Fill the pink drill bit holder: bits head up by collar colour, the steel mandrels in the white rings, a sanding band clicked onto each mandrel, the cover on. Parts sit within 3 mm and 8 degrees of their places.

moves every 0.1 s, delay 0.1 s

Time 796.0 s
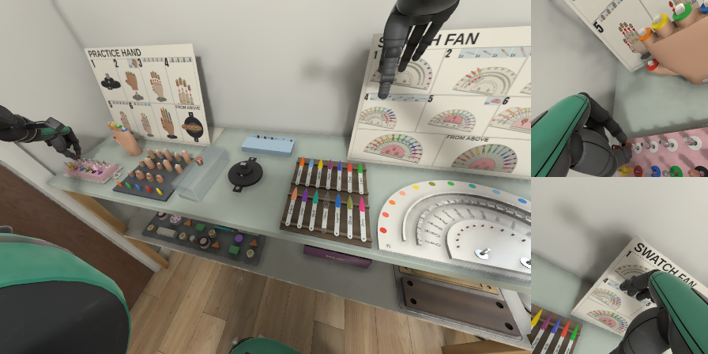C547 R552538344500600500540500592096t515488623i521606624m504606625r487607622l472604602e593523260 L338587372482598505516508402000t515463624i516444625m507456570r490459562l479460556e389561274

Lt500499500i500501500
Lt500501500i500499500
L500499500t500502500i500498500
Lt500502500i500497500
Lt500502500
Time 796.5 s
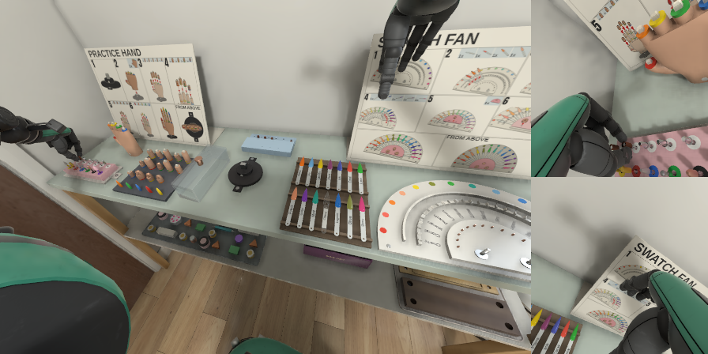C547 R552538344500600500540500592096t515488623i521606624m504606625r487607622l472604602e593523260 L338588372482598505516508402001t515465624i516442625m507456570r490459562l479460556e389561274

Lm500500502r500500502l500500501
Lt500501500i499498500l500500502
Lt500501500m500500502r500501503l500501502
Lm500500502r499500502l500501502
hold
Lm500500502r500500501l500500501
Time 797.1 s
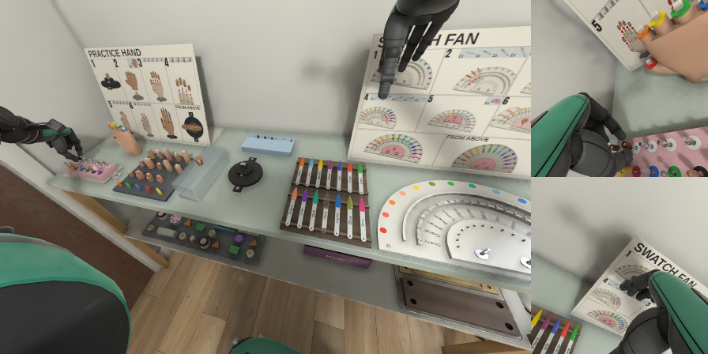C547 R552538344500600500540500592096t515488623i521606624m504606625r487607622l472604602e593523260 L338588372482598505516508402005t515467624i515439626m507456574r490459565l478461559e389561274

Ll500500501
L500499500
L500492500r500500501
L501482500500501500500
L505468498500505500500
L511457494500509500500
L524457489500512500500
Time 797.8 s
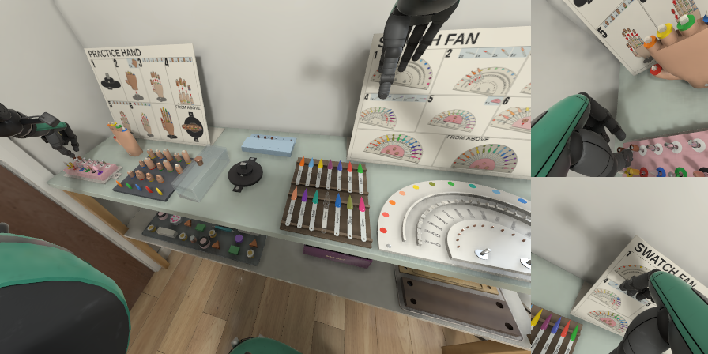C547 R552538344500600500540500592096t515488623i521606624m504606625r487607622l472604602e593523260 L340579371482598506512508401005t515467624i515439626m507456574r490460566l478461560e388558275

L536463483500514500500
L546477479499515500500
L551487478499516499500
L555496481499517499500
L558498486499518499500
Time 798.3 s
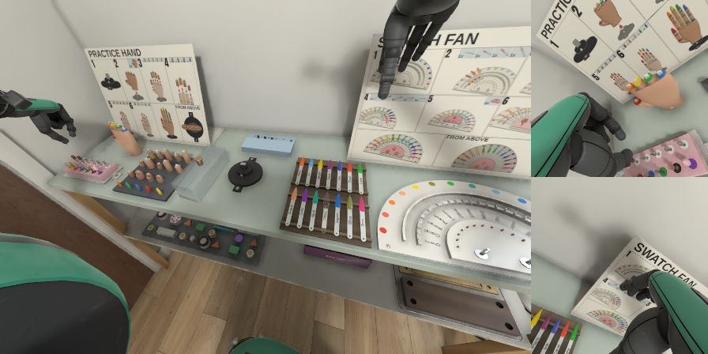C547 R552538344500600500540500592096t515488623i521606624m504606625r487607622l472604602e593523260 L360566363483598511487509401005t515467624i515439626m507456574r490460566l478461560e389567270

L559500494499518499500e504511495
L560500500499518499500e502505498
L560500505499519499500
L559500508500519499500
L559500512500520499500
